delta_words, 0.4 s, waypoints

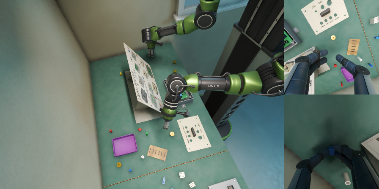R -5 889 899, 0 100 0, -30 0 -95, 10, tips 0 -14 145, 12 13 147, -12 13 147. L 59 758 304, 0 100 0, -35 0 -94, 20, tips 0 19 145, 12 -18 146, -12 -18 147. Base. Camera 926, -8 85 52, 100 9 0

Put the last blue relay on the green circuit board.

R right 2 up 66 near 87 ccw 28 tipright 1 close 10t500505498i500496499m500495498 L right 1 tipaway 0 open 1t500500500i500500500m500499500 B500500500
